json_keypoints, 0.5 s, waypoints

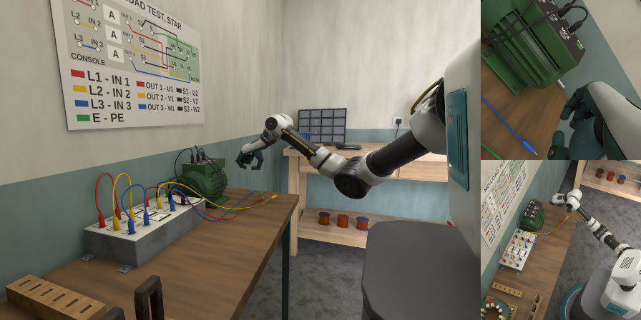R 622 -455 105, 18 -18 -97, 94 30 12, 8, tips 17 31 107, 18 63 108, 6 44 74, -10 40 66, -21 39 59. Base. Camera 176 367 306, 50 -85 -17, -86 -51 -2
{"arm": {"points": [599.8, -434.0, 221.4, 608.8, -459.3, 103.7, 635.0, -450.9, 107.1], "thumb": [17.4, 30.8, 106.7], "index": [17.6, 63.5, 108.2], "middle": [6.4, 43.5, 73.8], "ring": [-10.1, 40.1, 65.8], "little": [-21.1, 39.5, 59.1]}, "base": [0.0, 0.0, 0.000]}

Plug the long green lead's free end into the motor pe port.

{"arm": {"points": [554.4, -435.9, 133.0, 573.7, -495.4, 29.6, 597.7, -480.8, 29.5], "thumb": [17.1, 30.0, 106.8], "index": [17.4, 63.2, 108.1], "middle": [6.4, 43.7, 73.6], "ring": [-10.2, 40.0, 65.8], "little": [-21.4, 39.7, 58.6]}, "base": [-0.1, -0.1, 0.000]}
